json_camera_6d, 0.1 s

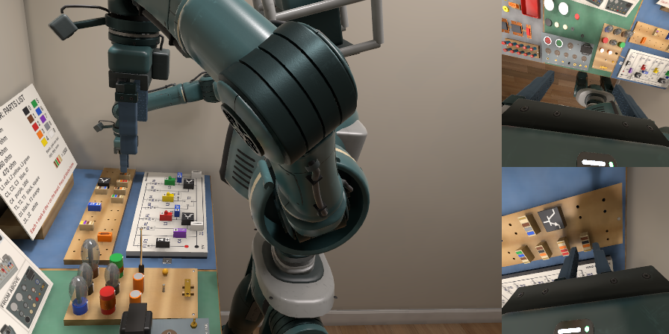R -435 -2 1324, -12 89 45, -13 -46 88, 28. L -167 -57 554, -13 88 45, -13 -47 87, 110. Base. Camera 724, 13 -88 -45
{"right": {"position": [-0.435, -0.002, 1.324], "rotation": [-0.984, -0.049, -0.170, -0.128, -0.461, 0.878], "gripper": 0.028}, "left": {"position": [-0.167, -0.057, 0.554], "rotation": [-0.984, -0.055, -0.172, -0.126, -0.468, 0.875], "gripper": 0.110}, "base": [0.000, 0.000, 0.000]}

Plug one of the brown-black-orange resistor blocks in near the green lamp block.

{"right": {"position": [-0.438, 0.006, 1.329], "rotation": [-0.984, -0.054, -0.172, -0.127, -0.467, 0.875], "gripper": 0.028}, "left": {"position": [-0.166, -0.057, 0.554], "rotation": [-0.984, -0.055, -0.171, -0.126, -0.468, 0.875], "gripper": 0.110}, "base": [0.000, 0.000, 0.000]}
